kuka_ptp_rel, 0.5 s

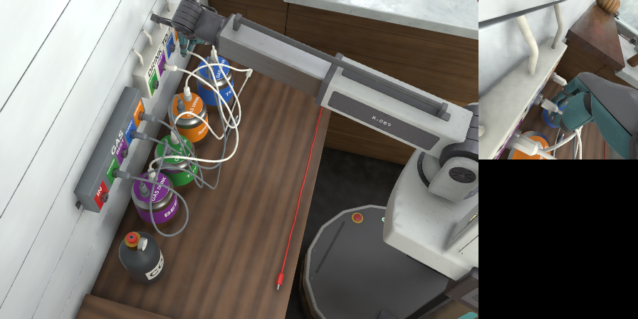R joints -6 95 248 -25 -81 85, 843 13 1065, 14 21 -97, 27 -95 -17, 16, tips 13 32 122, 23 63 123, 6 64 123, -7 29 64, -17 31 56. Torso joints 709. Base. Camera 194 771 2155, 26 -42 -87, -85 -53 0

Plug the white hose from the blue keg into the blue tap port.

PTP_REL {A1 0.03, A2 -0.01, A3 -1.5, A4 0.12, A5 0.30, A6 -0.05}
GRIP(21.6)
SET_thumb({thumb_x 1.4, thumb_y -2.6, thumb_z 0.6})
SET_index({index_x 0.0, index_y 1.9, index_z 0.1})
SET_middle({middle_x 0.0, middle_y 1.1, middle_z 0.0})
SET_ring({ring_x -0.8, ring_y -0.5, ring_z 8.2})
SET_little({little_x -0.6, little_y 0.4, little_z 10.6})
